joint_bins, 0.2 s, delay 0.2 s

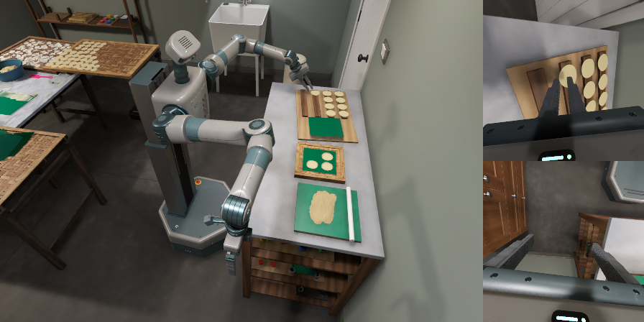R joints 104 4 88 90 76 91 86, 496 -635 1050, 0 0 -100, 0 100 0, 128. L joints 73 86 -81 93 74 -47 -67, 625 679 919, 59 10 -80, 79 13 60, 17. Torso joints 676. Base. Camera 637 -1053 1971, -19 66 -72, 96 26 -1

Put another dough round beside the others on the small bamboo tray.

128 128 128 128 128 128 128 255 128 128 128 128 128 128 128 33 128 128 128 128
